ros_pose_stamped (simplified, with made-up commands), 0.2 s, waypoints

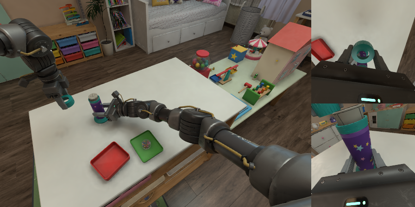R 679 174 844, 36 90 -24, 93 -37 0, 49. L 651 278 958, 0 0 -100, 100 6 0, 59. Camera 129 -14 1426, 67 -13 -73, -19 -98 0
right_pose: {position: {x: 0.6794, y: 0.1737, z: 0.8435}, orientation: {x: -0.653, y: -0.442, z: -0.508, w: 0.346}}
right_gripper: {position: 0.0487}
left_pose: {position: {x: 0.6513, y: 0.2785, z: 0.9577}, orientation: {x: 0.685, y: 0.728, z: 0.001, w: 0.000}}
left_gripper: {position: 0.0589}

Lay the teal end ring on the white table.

right_pose: {position: {x: 0.6801, y: 0.1728, z: 0.8440}, orientation: {x: -0.654, y: -0.440, z: -0.510, w: 0.344}}
right_gripper: {position: 0.0357}
left_pose: {position: {x: 0.6395, y: 0.3215, z: 0.9177}, orientation: {x: 0.690, y: 0.724, z: 0.001, w: -0.003}}
left_gripper: {position: 0.0464}
